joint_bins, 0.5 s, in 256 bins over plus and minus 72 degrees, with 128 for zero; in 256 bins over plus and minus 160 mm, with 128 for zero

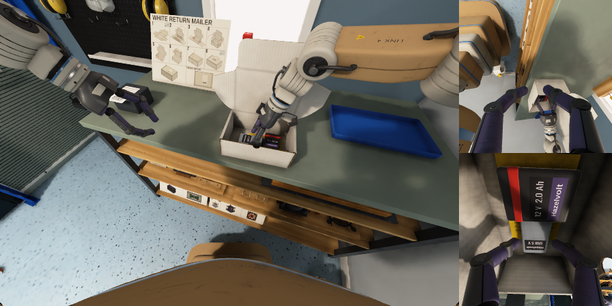R joints 109 15 -111 79 -55 21 -4, 489 -82 39, 9 33 -94, -97 26 0, 55, tips 0 -36 146, 0 36 146. L joints 132 51 -113 110 -54 32 -20, 414 207 164, 14 -51 -85, 99 1 16, 25, tips 0 21 146, 0 -20 146. Torso joints 422. Base. Head 0 52. Camera 105 1 434, 62 0 -79, 0 -100 0

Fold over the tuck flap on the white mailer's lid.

147 142 133 145 120 136 134 112 128 128 128 128 128 128 128 128 128 128 128 128 128 51 128 128 128 128 128 128 129 128 128 128 128 128
